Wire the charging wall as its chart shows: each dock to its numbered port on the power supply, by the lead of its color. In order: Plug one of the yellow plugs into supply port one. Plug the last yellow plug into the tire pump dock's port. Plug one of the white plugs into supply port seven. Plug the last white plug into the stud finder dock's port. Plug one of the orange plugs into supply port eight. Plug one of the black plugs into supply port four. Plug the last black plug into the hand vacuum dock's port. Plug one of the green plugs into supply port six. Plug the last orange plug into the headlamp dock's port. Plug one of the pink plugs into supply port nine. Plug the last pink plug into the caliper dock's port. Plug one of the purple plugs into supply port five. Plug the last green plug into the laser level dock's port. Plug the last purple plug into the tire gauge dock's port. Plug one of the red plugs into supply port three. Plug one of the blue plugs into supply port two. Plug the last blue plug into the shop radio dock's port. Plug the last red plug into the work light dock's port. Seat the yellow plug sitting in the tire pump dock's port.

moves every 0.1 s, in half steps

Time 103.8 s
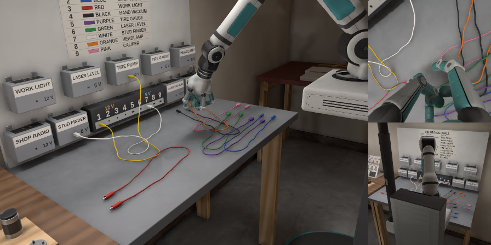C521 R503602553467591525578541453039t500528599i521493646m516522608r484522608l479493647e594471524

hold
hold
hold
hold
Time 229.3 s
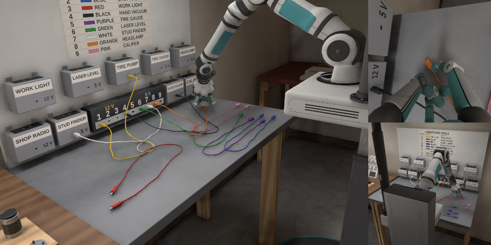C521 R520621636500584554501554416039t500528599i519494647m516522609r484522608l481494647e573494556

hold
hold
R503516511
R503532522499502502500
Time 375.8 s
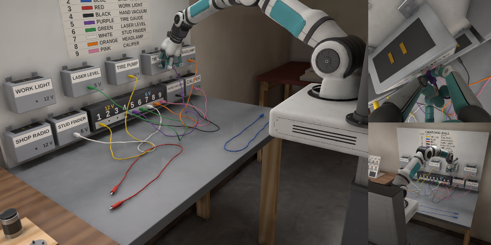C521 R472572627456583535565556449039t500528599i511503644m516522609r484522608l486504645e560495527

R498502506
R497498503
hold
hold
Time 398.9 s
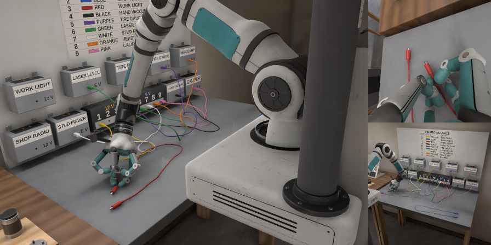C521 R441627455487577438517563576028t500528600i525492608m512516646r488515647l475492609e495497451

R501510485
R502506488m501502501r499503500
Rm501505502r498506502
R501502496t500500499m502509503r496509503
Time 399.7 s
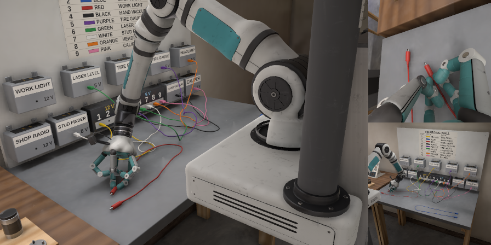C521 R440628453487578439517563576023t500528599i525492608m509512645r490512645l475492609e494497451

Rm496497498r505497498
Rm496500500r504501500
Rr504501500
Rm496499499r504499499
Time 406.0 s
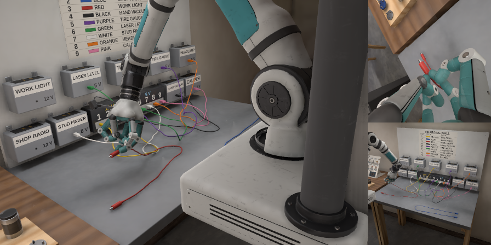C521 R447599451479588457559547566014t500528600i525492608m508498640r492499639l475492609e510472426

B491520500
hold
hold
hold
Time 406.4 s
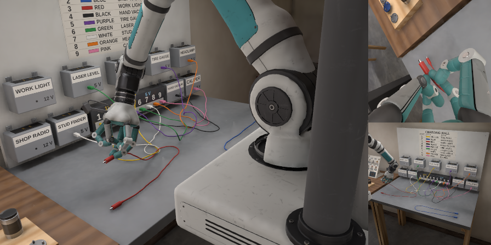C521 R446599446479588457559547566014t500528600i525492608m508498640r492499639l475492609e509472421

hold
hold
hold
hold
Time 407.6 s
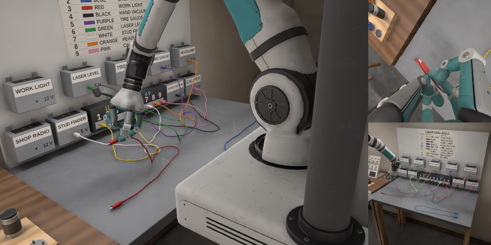C521 R447592462470591473578540548014t500528600i525492608m508498640r492499639l475492609e515468419

R509482560507534498500
R511486563506536500500
R511488563506536500500
R513490563504534499500
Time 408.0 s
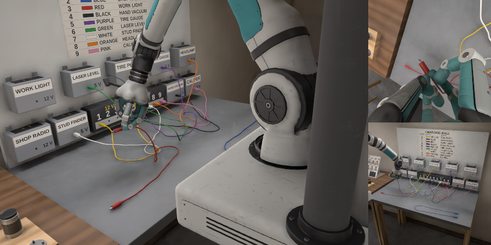C521 R449589476465593486589537527014t500528600i525492608m508498640r492499639l475492609e518468420

R511494563504534499500
R510496565504536499500
R512496565506536502500
R514496566506536502500
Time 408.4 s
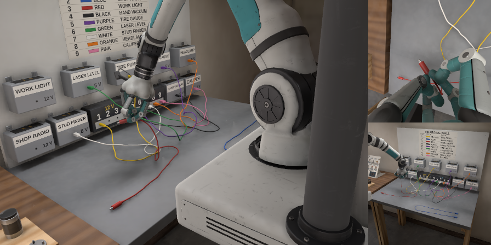C521 R451589491463593498593537503014t500528601i525492608m508498640r492499639l475492609e519469424

R512496565504534501500
R511496567503534503500
R511496567504536506500
R511498567504536506500
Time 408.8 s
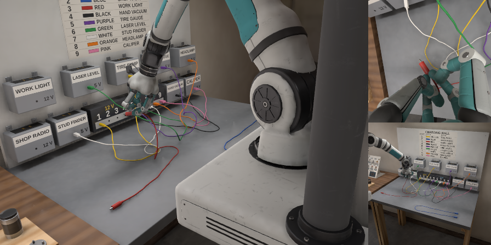C521 R453588507462592510589539479014t500528600i525492608m508498640r492499639l475492609e519472428

R511498567504534506500
R511498569506534506500
R510498571506534508500
R505500573504534508500
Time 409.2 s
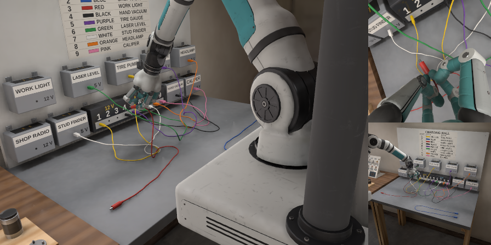C521 R455588523462589523579545458014t500528600i525492608m508498640r492499639l475492609e519475433

R497506577503532509500
R482514578503528509500
R470522576504522508500
R458530568503512503500
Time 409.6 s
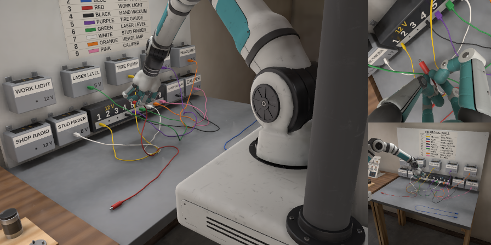C521 R452591541462587532565550443014t500528600i525492608m508498640r492499639l475492609e515485442

R449534557502506501500
R444536549
R447538545504500501500
R458542537
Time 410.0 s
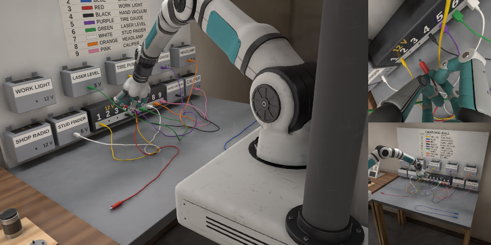C521 R440600553463586534563550441014t500528600i525492608m508498640r492499639l475492609e508502451

R470544528
R480544521
R488544517
R491540514
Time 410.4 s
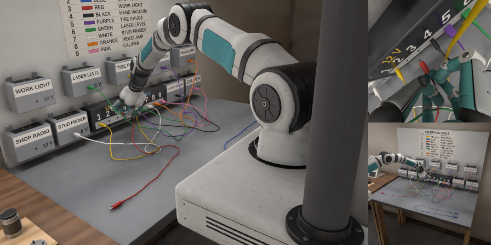C521 R435610559463586534563551442014t500528600i525492608m508498640r492499639l475492609e504515455

R492534512
R496518507
R500504500
hold
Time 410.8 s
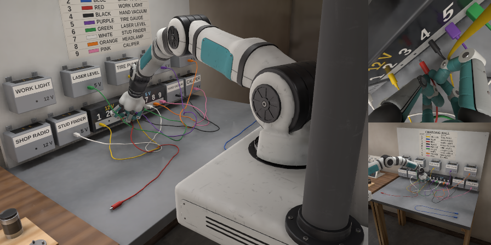C521 R433615561463586535563551442014t500528600i525492608m508498640r492499639l475492609e503521457

hold
hold
hold
hold
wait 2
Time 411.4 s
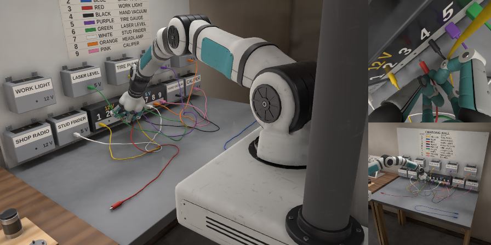C521 R433615561463586535563551442014t500528600i525492608m508498640r492499639l475492609e503521457

R495498503504502506500
R489496507506504508500
R489496507504504506500
R492496506
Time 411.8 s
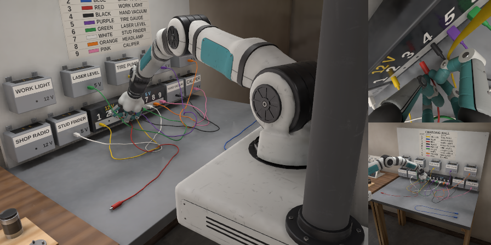C521 R431615562460583538560555442014t500528600i525492608m508498640r492499639l475492609e503522457

R494498504
R495498503
R497496503
R497498501
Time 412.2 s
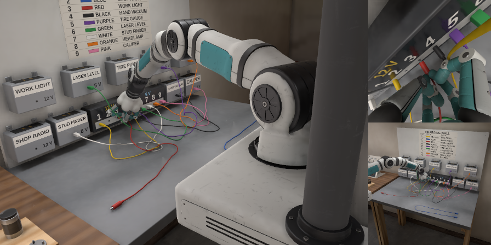C521 R430615563460583538560555442014t500528600i525492608m508498640r492499639l475492609e502524457

R497498503
R495496503
R494494504
R494494504
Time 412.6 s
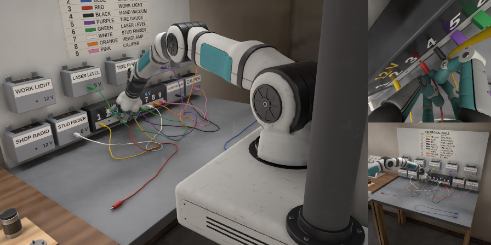C521 R429615564460583538560555442014t500528600i525492608m508499641r492501640l475492609e502526457

R494494504
hold
hold
hold
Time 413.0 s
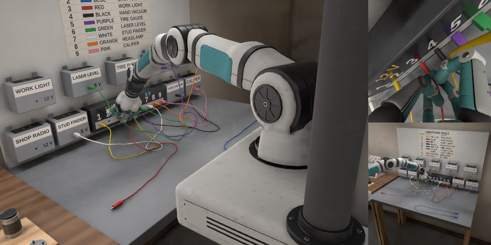C521 R429615564460584538560555442014t500528600i525492608m508500641r492502641l475492609e502527458

R494492504t500500499
R491490508
R489488507m488496493r511494493
R490488505
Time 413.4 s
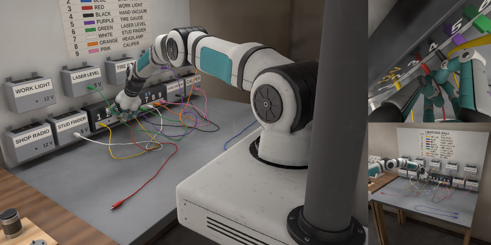C521 R428614565461584538560555442015t500528599i525492608m509502642r492504642l475492609e501529458

R490490505
R488494504
R487496506
R492498506
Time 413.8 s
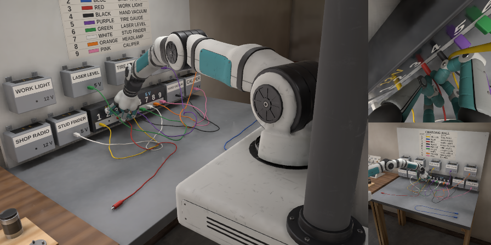C521 R427614565461584538560554442015t500528600i525492608m509503642r492505642l475492609e501531458

R494492506
R493492508
R493490508
R493490508
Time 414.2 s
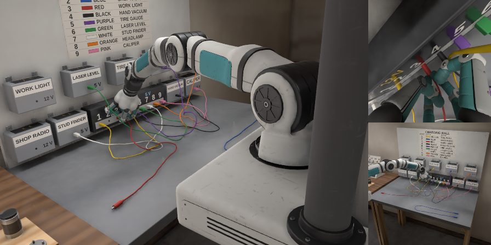C521 R427614566461584537560554441016t500528599i525492608m508504643r491506643l475492609e501532458

hold
R495494509
R493496508
hold
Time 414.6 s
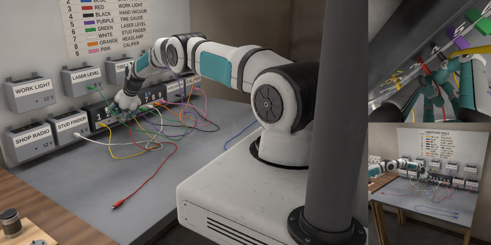C521 R427614566461584537560554442016t500528600i525492608m508504643r491506643l475492609e501533458

R492496506
R492494506
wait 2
Rm504505500r496505500
Rt500500501
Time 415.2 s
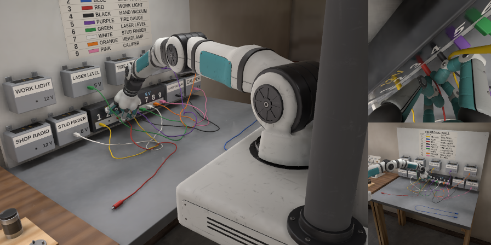C521 R427614566461584538560554442017t500528599i525492608m508505643r491507643l475492609e501532458

Rm504505500
Rm504504500r495504500
Rm504505500r494503499
Rm504505500r493503499
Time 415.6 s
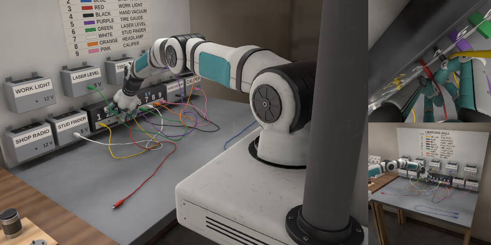C521 R426613567460583538560555442027t500528601i525492608m513511642r485513643l475492609e501533458

Rm504506501r495504499
Rt500500499m500504503r501503502
R501496496m497501502r506500501
Rm496499501r508498501
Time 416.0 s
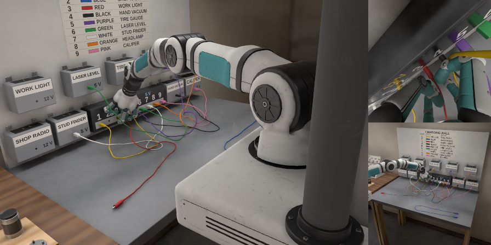C521 R426613567460583538560555442033t500528600i525492608m515517645r484517643l475492609e501533458

Rm498500502r506498501
Rt500500501
R503496497m500501502r501500502
R509486492499498502500r501500502
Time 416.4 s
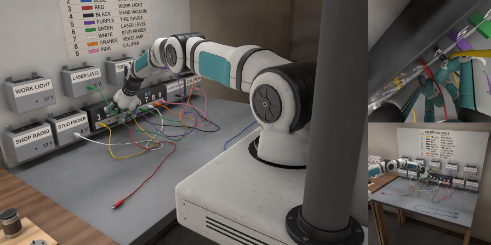C521 R426613567460583538560555442029t500528600i525492608m513517647r489515645l475492609e501532458

R517474487498496506500m499500500r501499502
R528466480497494508500r500501502
R537466472497494509500t500500499r499501501
R548468463499496510500
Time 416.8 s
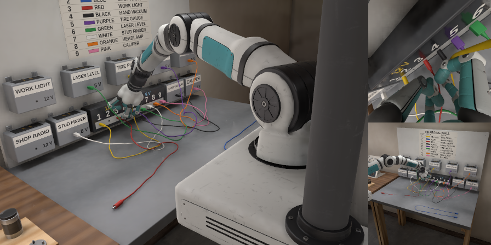C521 R431607563454581536559558443029t500528600i525492608m512517647r489516647l475492609e505518457

R561472457499500510500
R578478456499506510500
R590484458499514508500
R597492467500520506500
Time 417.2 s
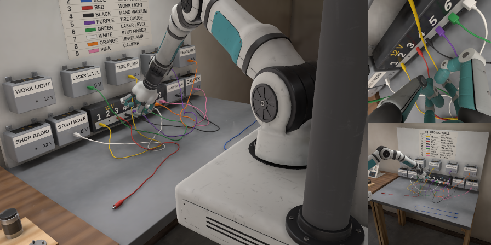C521 R445603555450578537553562442030t500528599i525492608m512517647r488516647l475492609e514498452

R599498474501524504500
R602500486501528503500
R603498494502530501500
R602500505503530499500
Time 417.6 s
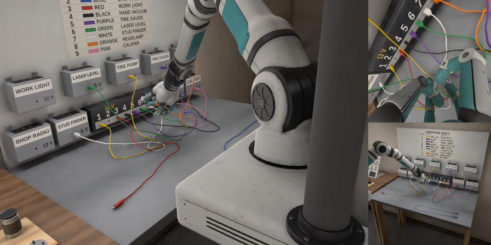C521 R467602551456576548538564433030t500528600i525492608m512517647r488516647l475492609e522488447

R599500512503532497500
R599500520504532495500
R597500524504532493500
R596498528503532492500
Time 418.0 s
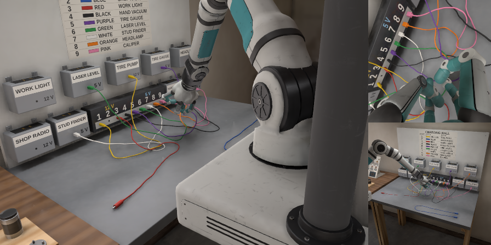C521 R492602556472575560521565427030t500528599i525492608m512517647r488516647l475492609e528485447

R595498530503532492500
R593498531504532493500
R591498530504530493500
R593498531504530493500
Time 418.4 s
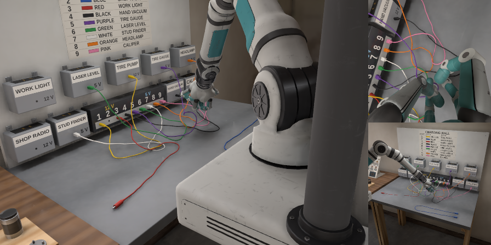C521 R514602564491575566507567426030t500528600i525492608m512517647r488516647l475492609e533486449

R592498533504532493500
R594498534504532493500
R594496534503530492500
R594498534500532494500
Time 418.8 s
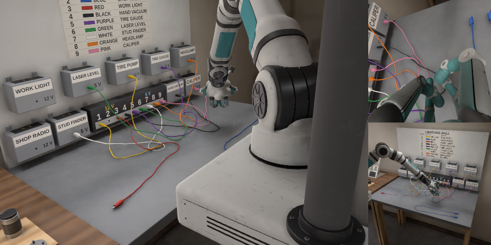C521 R535602572511573568493568427030t500528599i525492608m512517647r488516647l475492609e537490452

R594498534499532496500
R594496534499530497500
R594494534498530499500
R594496534497530501500
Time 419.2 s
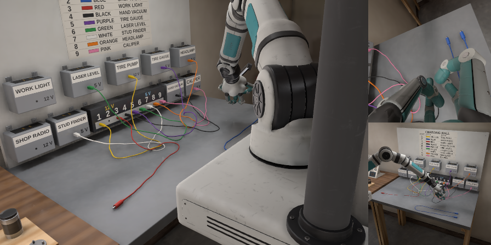C521 R557602580527574562476567430030t500528600i525492608m512517647r488516647l475492609e543497458

R596498534496528505500
R590508532497526508500
R581522529497522508500
R555544518498514506500
